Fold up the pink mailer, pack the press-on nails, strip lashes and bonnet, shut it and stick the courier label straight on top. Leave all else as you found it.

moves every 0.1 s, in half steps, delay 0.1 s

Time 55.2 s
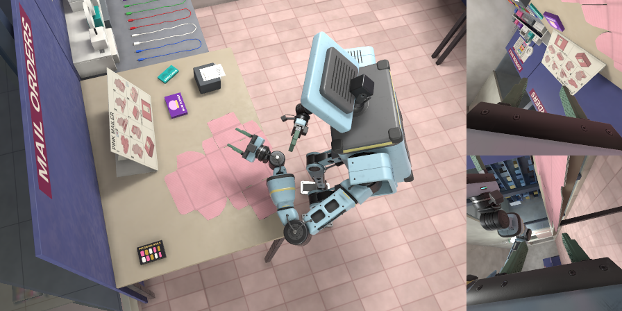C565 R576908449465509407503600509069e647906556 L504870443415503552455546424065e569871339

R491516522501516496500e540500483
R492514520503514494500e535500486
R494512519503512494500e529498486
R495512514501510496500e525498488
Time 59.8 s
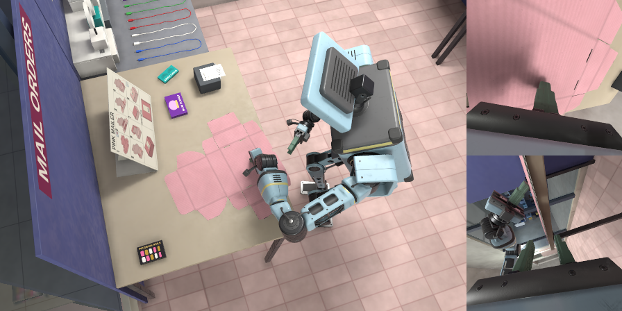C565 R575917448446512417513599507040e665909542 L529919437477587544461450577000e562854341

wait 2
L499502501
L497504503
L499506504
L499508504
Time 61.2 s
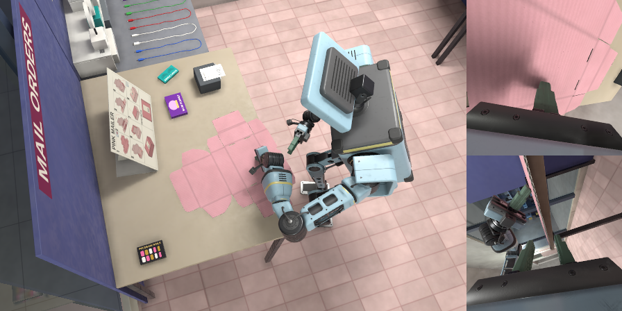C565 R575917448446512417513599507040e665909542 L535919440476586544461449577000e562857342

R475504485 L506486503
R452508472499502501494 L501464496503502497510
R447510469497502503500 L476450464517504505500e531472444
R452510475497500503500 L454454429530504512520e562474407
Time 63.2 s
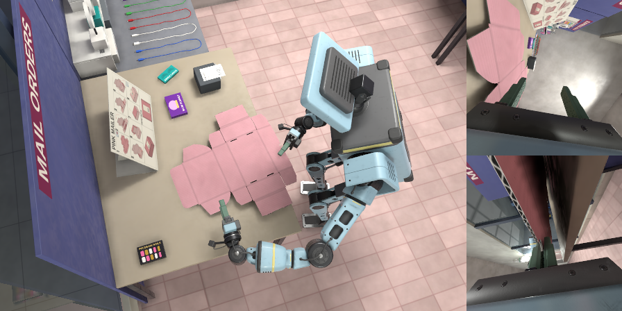C565 R561906438439497421497600499003e657917526 L494881370470501595498400501070e587870320

hold
R500496500
hold
R500498500
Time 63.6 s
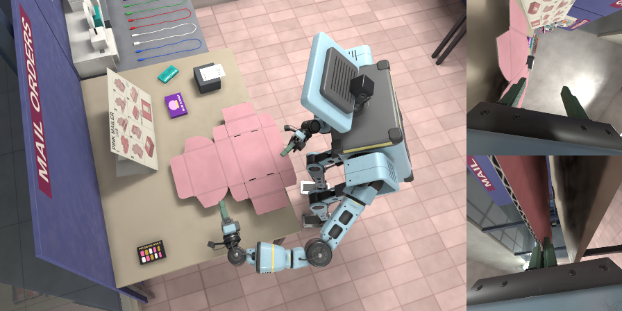C565 R562900435432494427494600498003e665916513 L494881370471500596498400500070e586870321

hold
L499522501500500500511
L497574506500500503500
L496608513500500503515
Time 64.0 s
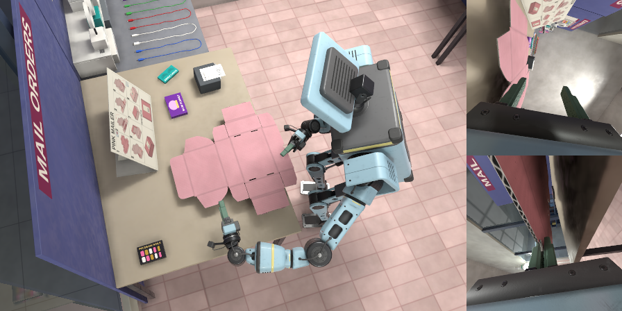C565 R562900435432494427494600498003e665916513 L494882370471500596499400500073e586871321

L495588520
L490550537
L481520570
L472506592499500501479
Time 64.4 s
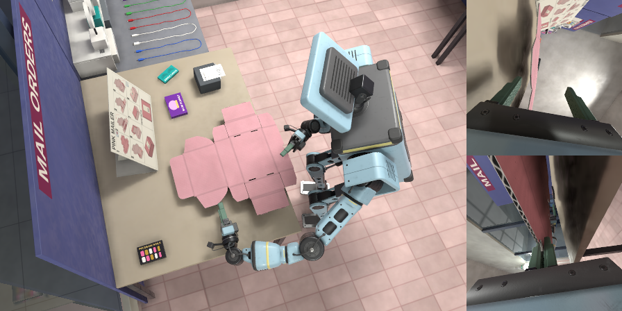C565 R562900435432494427494600498003e665916513 L493900375471500596500400500088e583879329

L472500589
L477500574500498500460
L482500560500498500473
L487498546500500500460
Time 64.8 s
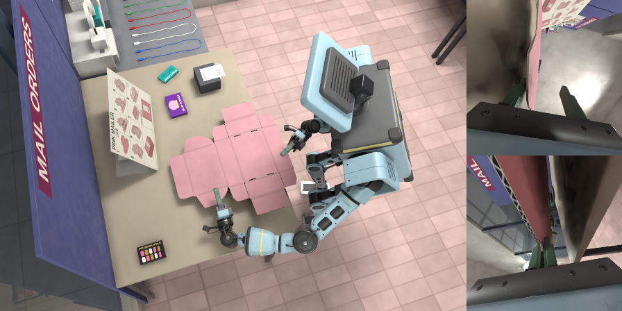C565 R562900435432494427494600498003e665916513 L487901393471500596501400500058e578881336

L492498523500500500460
L497500506500500500469
hold
hold
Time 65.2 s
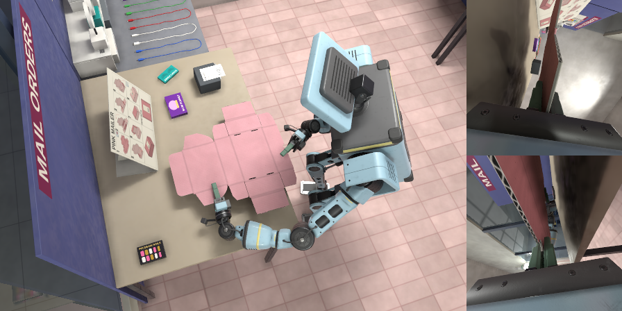C565 R562900435432494427494600498003e665916514 L485900399471500596501400500004e576882339

hold
L500500500
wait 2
Re497500506
Re482504525
Re472508542
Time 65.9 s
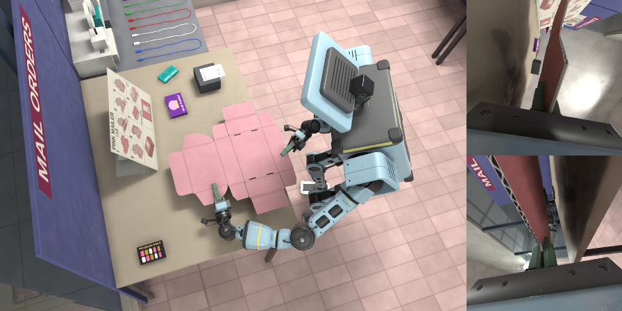C565 R562900435432494427494600498003e665916514 L485900399471500596501400500003e576882339

Re466508545
Re467504541
Re469502536
Re471502534
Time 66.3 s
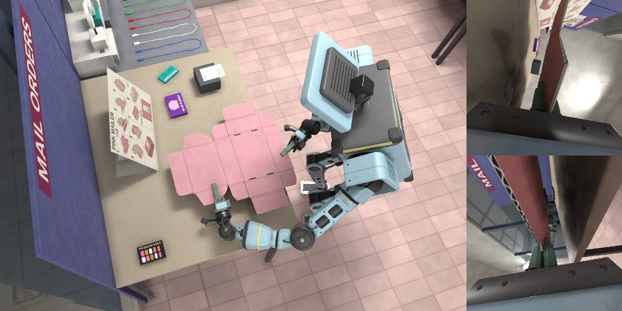C565 R562900435432494427494600498003e659917521 L485900399471500596501400500003e576882339

R500500500e471502531
Re473502529
Re473502526 L500498500500500500500
Re473500526
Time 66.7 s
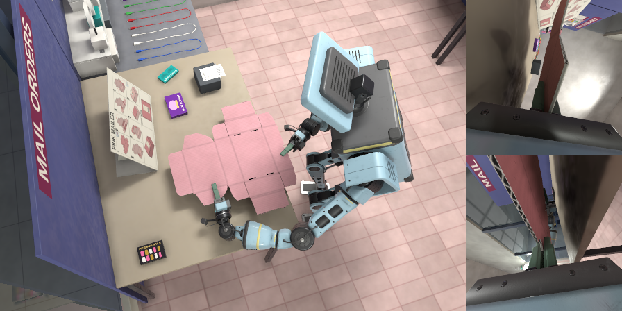C565 R562900435432494427494600498003e655917527 L485901399470500596501400500003e576882339

Re471498525
R499500501e473498524
Re473498524
Re471498522
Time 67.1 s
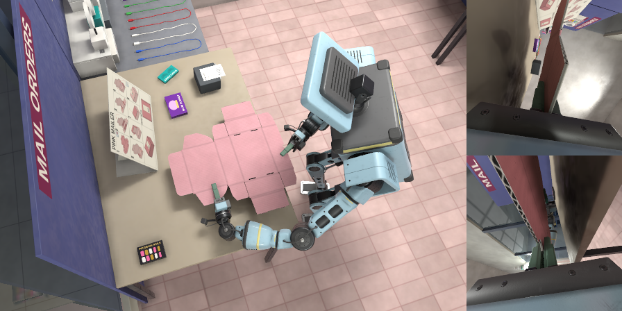C565 R562900435432494427494600498003e650917532 L485900399470500595500400500003e576882339

R499498499e471498522
Re468498522
R499504499501498496500e470496521 L501500501499500507500
R497512500503498491500e474496519 L503498503495500520500
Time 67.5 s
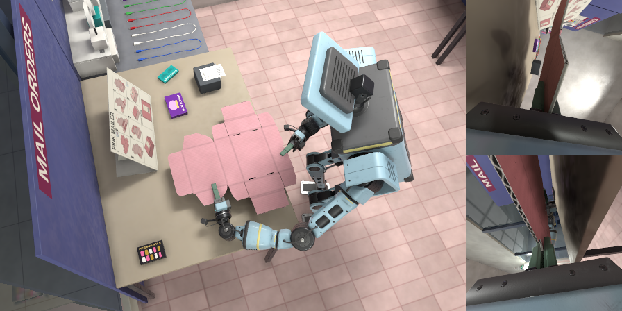C565 R562900435432494427494600498003e645917536 L485900399470500595501400500003e576882339

R497520500504500487500e479498513 L504494504491502530500
R497526500504500487500e485498510 L507494504490502534500
R497530500507498484500e482498511 L512492505489500539500
R497534500508500477500e472498512 L517490508489500541500
